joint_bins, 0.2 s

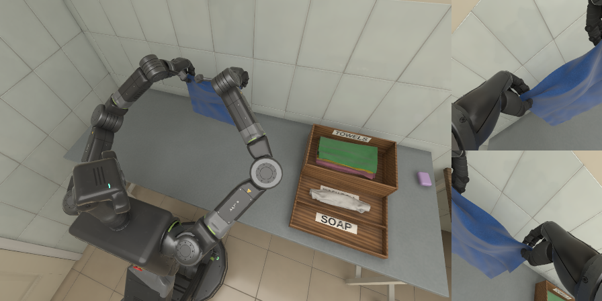R joints 121 33 -82 76 73 -75 40, 634 -161 396, 28 3 -96, 96 8 28, 2, tips 16 42 123, 21 60 126, 4 59 125, -13 54 122, -28 55 109. L joints 111 13 -62 68 54 -87 42, 635 44 396, 28 -4 -96, -96 9 -28, 6, tips 16 -41 122, 21 -61 126, 4 -61 125, -13 -56 121, -28 -58 109. Torso joints 255. Base. Camera -16 -411 1010, 48 24 -84, 34 -94 -7

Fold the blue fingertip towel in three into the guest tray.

128 128 128 128 128 128 128 0 128 128 128 128 128 128 128 128 128 128 128 128 128 128 128 128 128 128 128 128 128 128 0 128 128 128 128 128 128 128 128 128 128 128 128 128 128 128 128 127 110 128
